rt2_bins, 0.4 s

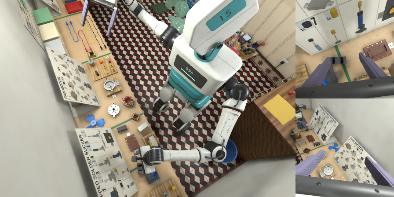R 374 -480 1271, 72 34 -61, 52 -84 15, 128. L 619 150 887, 28 -15 -95, -47 -88 0, 89. Camera 647 179 1887, -31 -27 -91, -74 67 6

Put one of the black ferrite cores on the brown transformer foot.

0 128 128 128 128 128 128 0 135 147 124 128 129 113 78
